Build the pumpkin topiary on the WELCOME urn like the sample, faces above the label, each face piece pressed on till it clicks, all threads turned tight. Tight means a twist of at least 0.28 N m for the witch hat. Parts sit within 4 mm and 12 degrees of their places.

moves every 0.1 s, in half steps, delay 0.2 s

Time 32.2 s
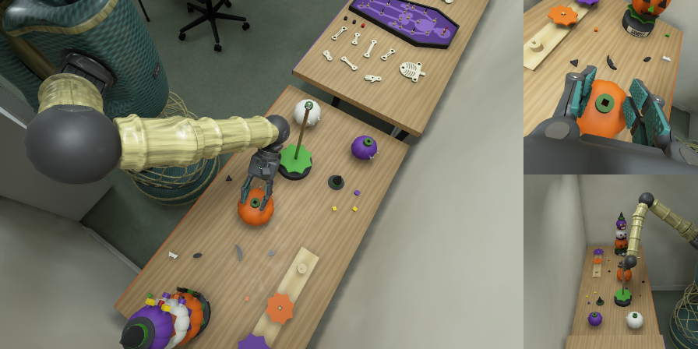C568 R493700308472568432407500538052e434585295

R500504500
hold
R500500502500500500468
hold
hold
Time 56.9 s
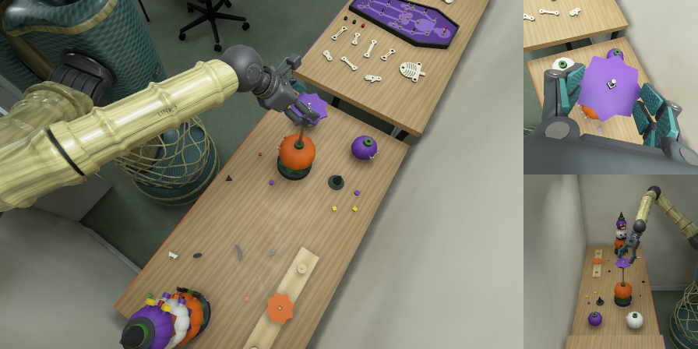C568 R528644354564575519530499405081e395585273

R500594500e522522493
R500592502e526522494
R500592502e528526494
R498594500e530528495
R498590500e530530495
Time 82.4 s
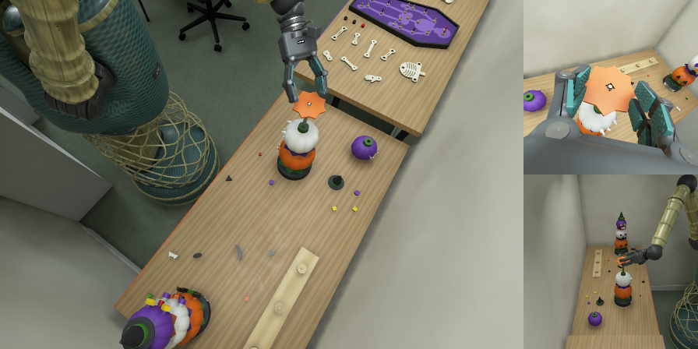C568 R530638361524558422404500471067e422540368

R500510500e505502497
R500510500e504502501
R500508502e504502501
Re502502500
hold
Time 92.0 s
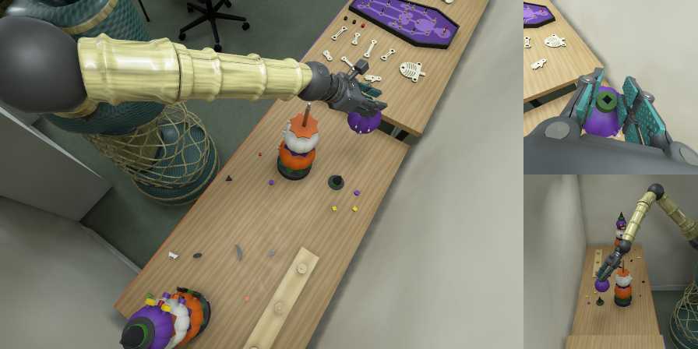C568 R576648361584553510512501401031e429565312

R457434492498556501500e475438580
R457434492498558500500e478440591
R454438493500558500500e481446594
R454440493500560500500e487454596
R454442493500560502500e494462595
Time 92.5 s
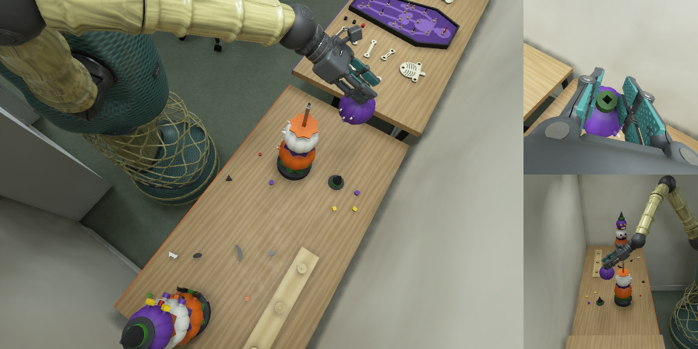C568 R564630358579553468462501408031e420550327

R454442495498560501500e496470592
R451446498498558500500e502476587
R449446500500558500500e503482583
R447448500500560500500e508488580
R444452501498560500500e509494572
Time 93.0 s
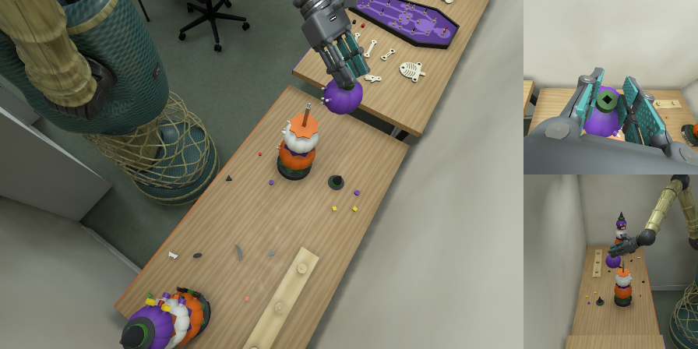C568 R550615356551553432420501440031e417541350

R440460500498558500500
R440476500500554500500
R456508502500540500500
R477536503498524500500
R494540501e522508510
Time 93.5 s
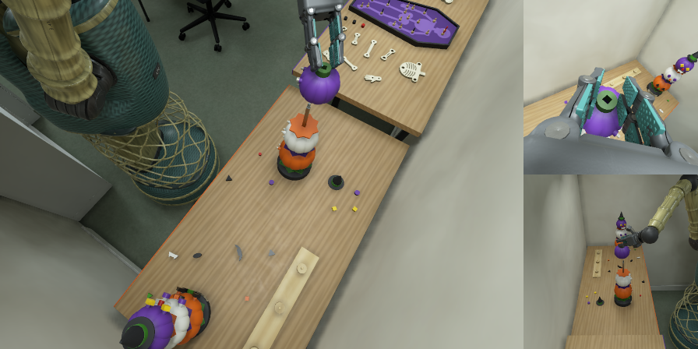C568 R534605356511553416401501487031e418538367

R500528500
R500512500502500500500
hold
hold
hold
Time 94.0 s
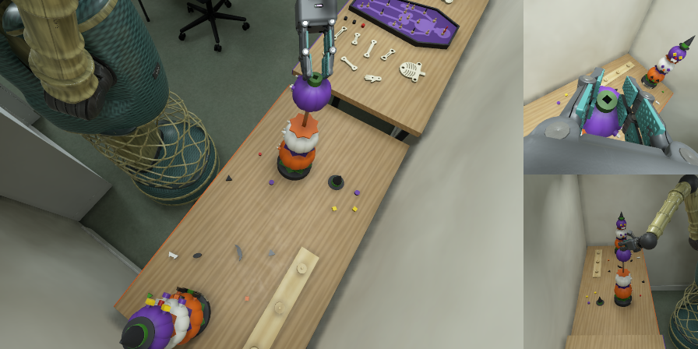C568 R532613356505553415400501494031e422539370

hold
R500502500
R502506500
R502508500
R500508500
R500508500
R500510502
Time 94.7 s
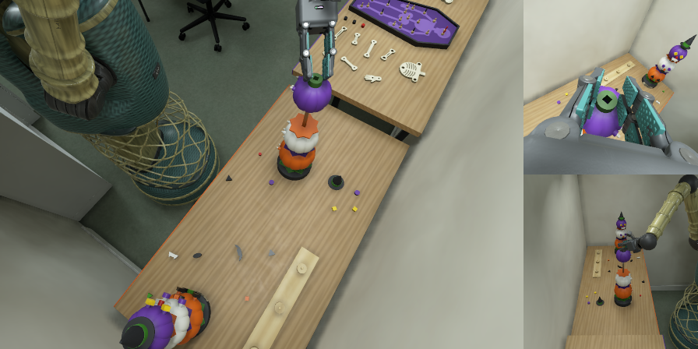C568 R532614356505553415400501494031e422540370

R500510502
R500508500
R498508500
R498510500
R500508500
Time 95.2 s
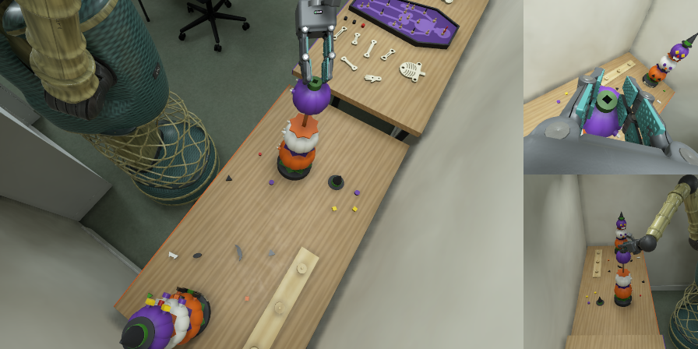C568 R532617356505553415400501494031e423540370

R500508502
R500508502
R500508500
hold
R500502500
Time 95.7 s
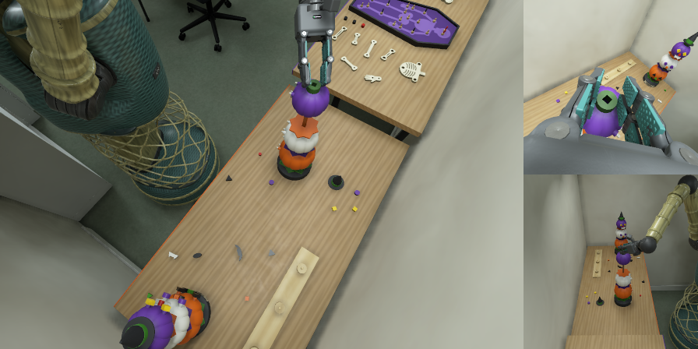C568 R532619356505553415400501494031e424540370

hold
hold
R500510500
R500526500e509506496
R500548502e519512498
R500564500e526514502
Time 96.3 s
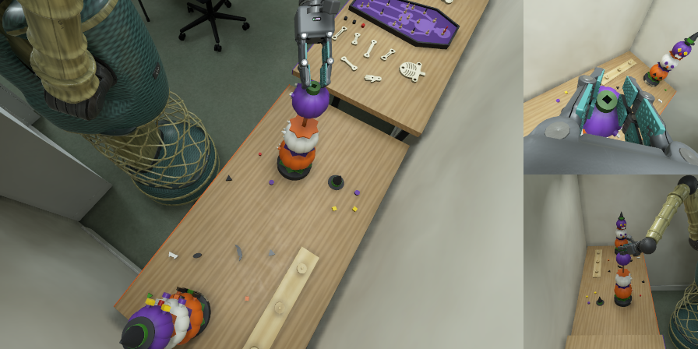C568 R532620356505553415400501494031e424541370

R500568500e528516503
R500560502e526516502
R500546502e520512503
R500526500e512506501
R500510502e504502499
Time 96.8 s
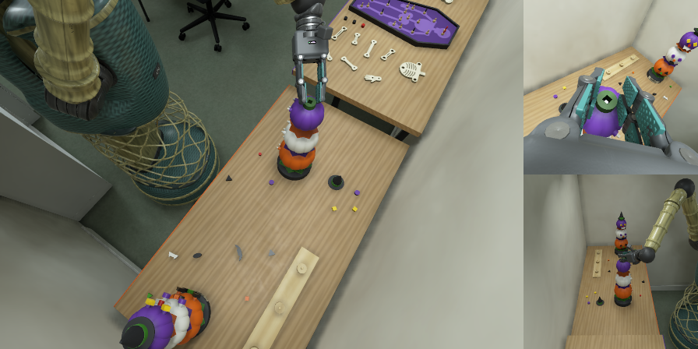C568 R532636356505553415400501494031e431545371

hold
hold
R500500500
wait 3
R500500500
hold
hold
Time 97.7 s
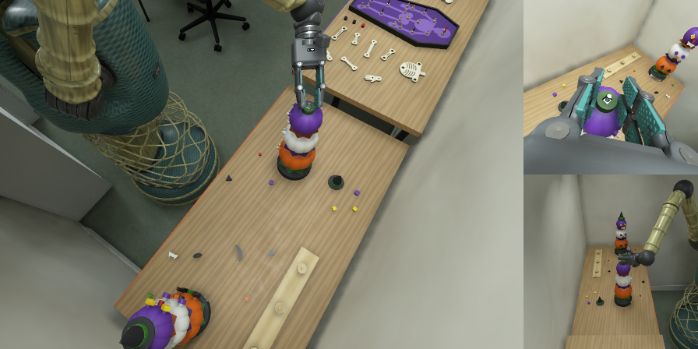C568 R532640356505553415400501494031e433546371

hold
R500500500500500500515
hold
hold
hold
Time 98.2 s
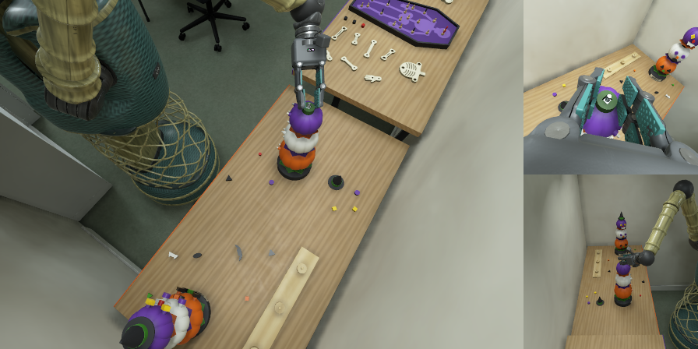C568 R532640356505553415400501494034e433546371

R499496506
R498490516
R496480532
R496468550
R499460564e491494529
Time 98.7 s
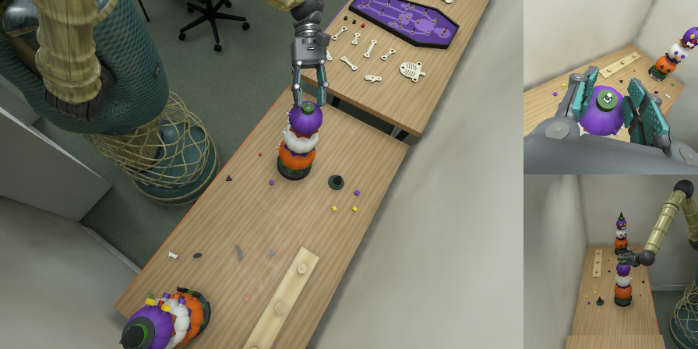C568 R532639357505553415400501494046e432545372

R505456571501498502500e496498526
R525470557508494510500
R555492530514488520500
R575518497520482527500
R580536476525478533500e564548431
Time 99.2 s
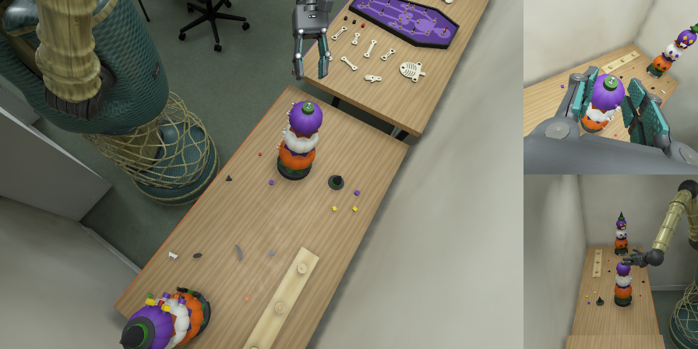C568 R533630372506554416400499493046e432545378

R575544462527472533512e561552418
R568548457527470531500e553552416
R560554455528468529500e545554414
R552562453528464527500e538556410
R543570451529464525500e533558407
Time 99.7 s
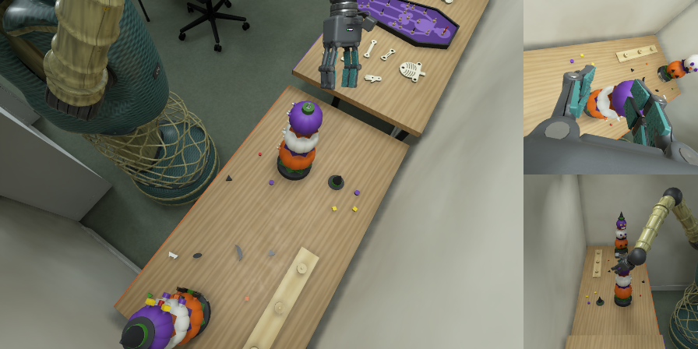C568 R553638368503573432409474468059e447557362

R535574449529464524500
R531580450532464522500
R526584453532464520500
R519588453533464516500e514572407
R517590457532464512500e510576408
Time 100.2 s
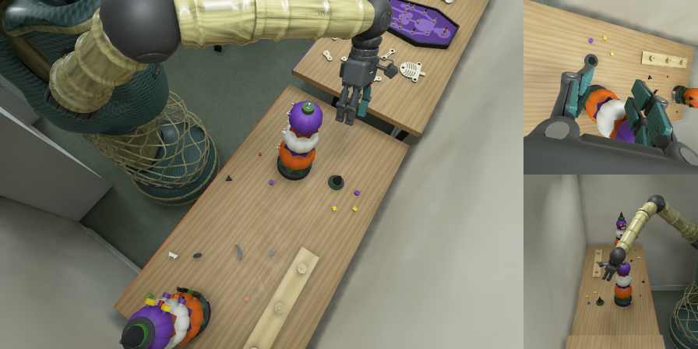C568 R564655357502588453430467437058e456573338

R515596456533466510500e508580414
R514600460531466507500e509582422
R513608462528468505500e511584431
R511612464522474501500e510584441
R509612469518478500500e511580453
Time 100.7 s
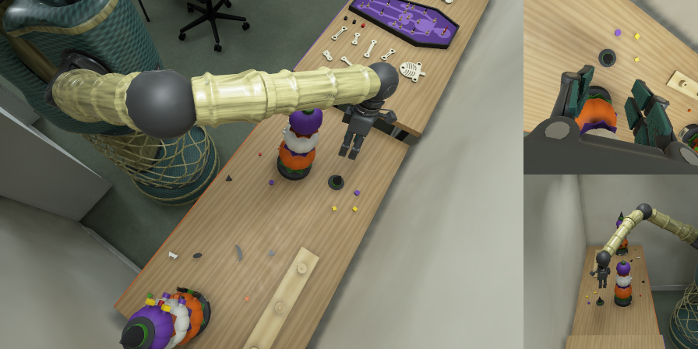C568 R569683344500599484462485409058e459594315

R506608477512484501500e512570468
R505584487508490500500
R501554494
R500526500
R500508502500500498500
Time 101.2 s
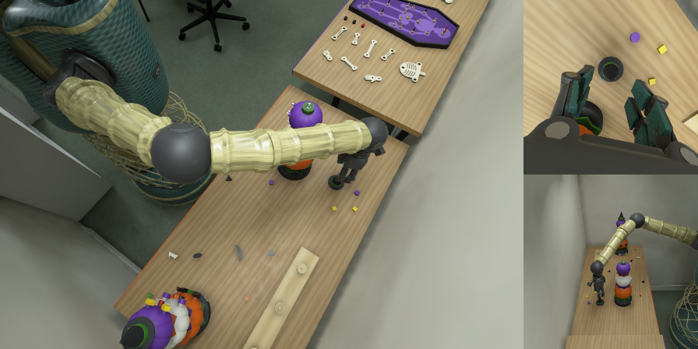C568 R572711336499600499480499402058e463613305

hold
hold
hold
hold
hold
